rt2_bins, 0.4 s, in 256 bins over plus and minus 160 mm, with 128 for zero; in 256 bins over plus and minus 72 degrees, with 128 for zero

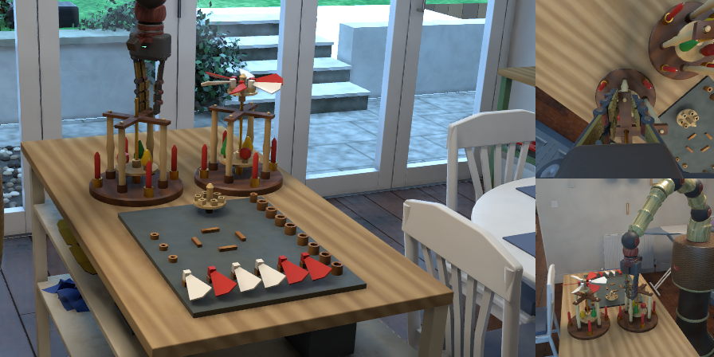R 692 293 1000, 0 0 -100, 56 -83 0, 23. Base. Camera -308 -1543 1561, 56 75 -33, 81 -58 5

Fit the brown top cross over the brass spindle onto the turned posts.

0 128 128 127 128 128 129 187 128 128 128
